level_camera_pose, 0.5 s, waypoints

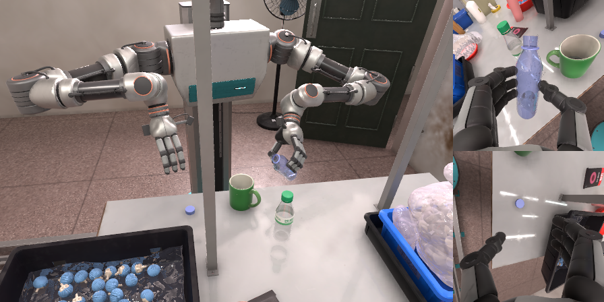R -166 557 743, 20 89 -40, 34 -45 -83, 80, tips 0 -49 145, 23 48 147, 0 48 147, -23 48 147. L 185 593 784, -21 53 -82, -79 39 46, 34, tips 0 25 143, 23 -27 147, 0 -26 146, -23 -25 146. Base. Camera 1475, 0 57 83, 100 0 0
R458639436520589460534455417080t500500500i500500500m500500500r500500500 L546648446479553418421539546034t500500500i500500500m500500500r500500500 B500500500

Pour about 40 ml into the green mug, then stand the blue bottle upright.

Rt500499500 L555650445482540410412534533019t500468484i500520494m500519494r500518495
